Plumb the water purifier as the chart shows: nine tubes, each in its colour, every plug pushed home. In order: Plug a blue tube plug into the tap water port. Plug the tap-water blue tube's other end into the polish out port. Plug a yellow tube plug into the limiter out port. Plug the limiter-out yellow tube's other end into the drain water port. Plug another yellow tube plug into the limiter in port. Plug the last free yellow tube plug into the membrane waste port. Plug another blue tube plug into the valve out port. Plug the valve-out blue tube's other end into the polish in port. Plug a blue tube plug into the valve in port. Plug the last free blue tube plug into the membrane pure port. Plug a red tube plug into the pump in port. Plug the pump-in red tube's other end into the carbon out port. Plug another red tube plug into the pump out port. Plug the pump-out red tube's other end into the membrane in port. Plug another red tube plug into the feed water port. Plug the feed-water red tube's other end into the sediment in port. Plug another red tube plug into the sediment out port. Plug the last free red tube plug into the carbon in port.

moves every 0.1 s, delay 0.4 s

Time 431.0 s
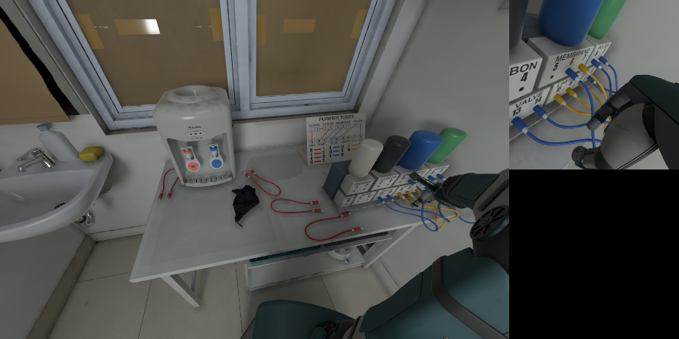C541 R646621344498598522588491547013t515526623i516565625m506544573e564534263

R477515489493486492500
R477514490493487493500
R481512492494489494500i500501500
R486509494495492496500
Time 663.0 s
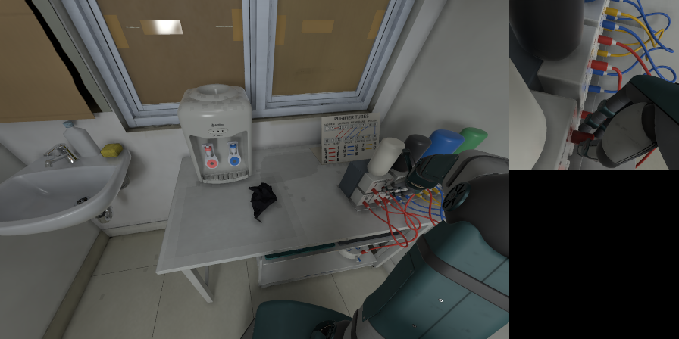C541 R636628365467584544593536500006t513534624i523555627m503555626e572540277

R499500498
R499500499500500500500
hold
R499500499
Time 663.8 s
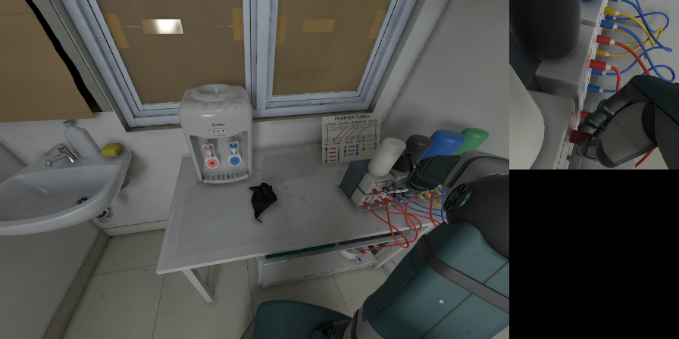C542 R636628364468584544593536499006t514534625i524555627m503555626e572540276

R504486495499501500500t502500500i500507500m501505499
R510479486498502501500t501490500i500514498m501513499
R515478476495502503500t500493500i498508499m500508500
R519481465492502504500t500494500i499505499
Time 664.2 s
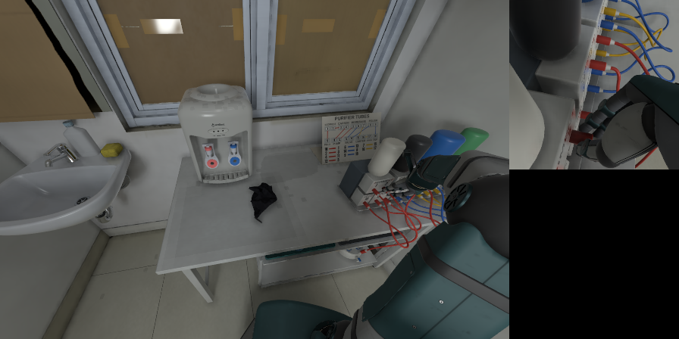C542 R636628364468584544593536499009t514533625i522557627m503557626e572540276

R521486456490502505500
R522495452490501505500
R522503451491499505500
R522512450492497504500
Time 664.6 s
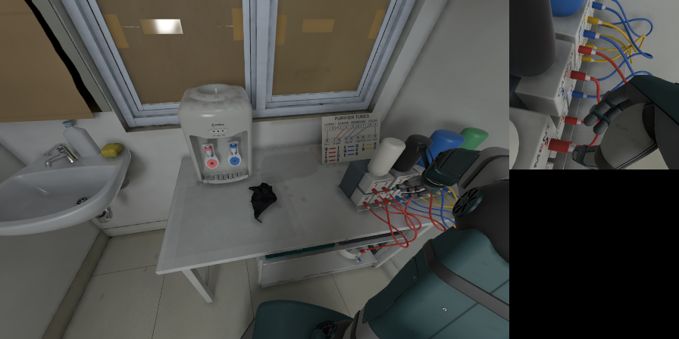C541 R640620358468585542593538496027t515526624i522568625m504568625e571538273

R520519451493496502500
R517527454495494500500
R514533458496493498500
R510540463497491495500
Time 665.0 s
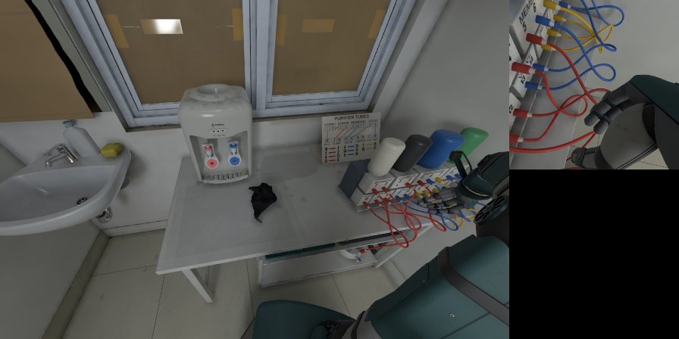C541 R649617338462587531590543489031t515524624i521570625m504570625e574538269

R506544468498489492500
R502547474499488490500
R500549478499487488500
R498552483499485486500
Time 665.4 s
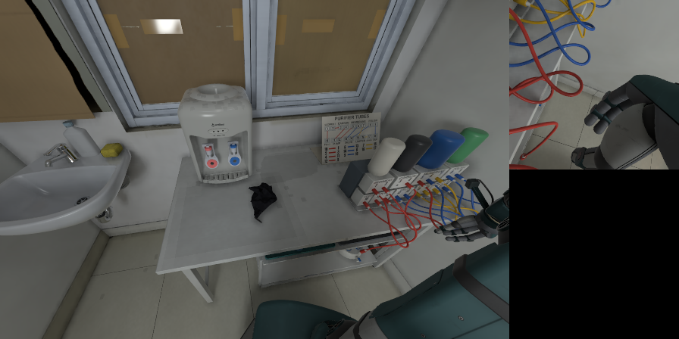C541 R656630317460589520591542494031t515524624i521570625m504570625e577539266

R496553488498484485500
R493554494498482483500
R492554499497481481500
R490554502497481480500
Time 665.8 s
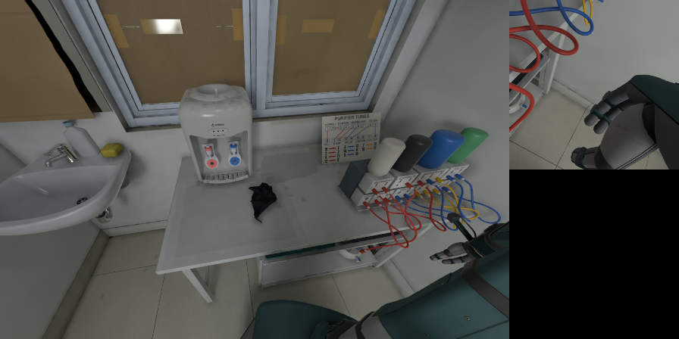C541 R657651307471595511596527511031t515524624i521570625m504570625e581539265

R489553505496480479500
R485550509495479478500
R482545513495478477500
R479536517494478477500
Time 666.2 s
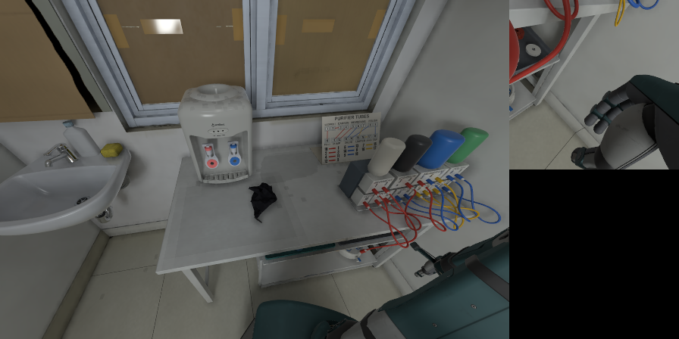C541 R655675304495600502593504537031t515524624i521570625m504570625e589545269

R477528520493478477500
R474521522493478477500
R472516523494478477500
R472512525494479476500
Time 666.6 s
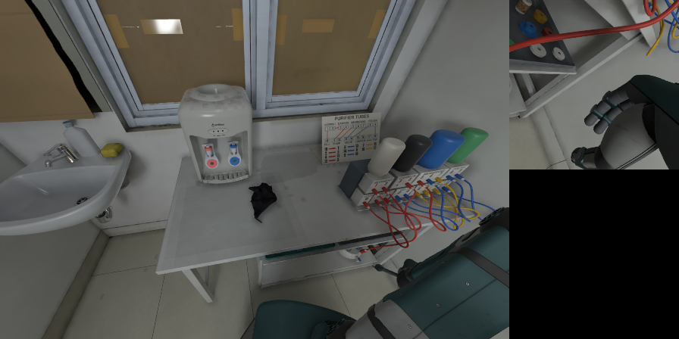C541 R650695308527596498574481564031t515524624i521570625m504570625e604559280

R472510525494480477500
R476508521495484480500
R482506516497488485500
R490503509499494491500
